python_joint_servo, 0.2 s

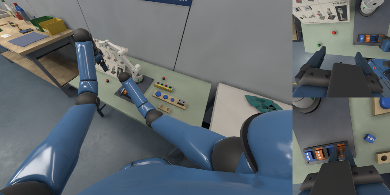R joints -25 42 65 -15 -100 61, 658 -12 850, 21 -18 -96, -65 -76 0, 23. L joints -3 62 67 0 -110 -49, 760 182 1073, 33 -2 -94, -74 -62 -25, 94. Torso joints 589. Base. Camera 103 -14 1507, 59 -11 -80, -19 -98 0
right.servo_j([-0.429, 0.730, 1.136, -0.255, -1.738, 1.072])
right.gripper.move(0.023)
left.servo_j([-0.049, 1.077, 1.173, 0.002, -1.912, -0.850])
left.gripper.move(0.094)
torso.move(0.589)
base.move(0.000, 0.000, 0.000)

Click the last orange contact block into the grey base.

right.servo_j([-0.430, 0.722, 1.124, -0.253, -1.718, 1.078])
right.gripper.move(0.000)
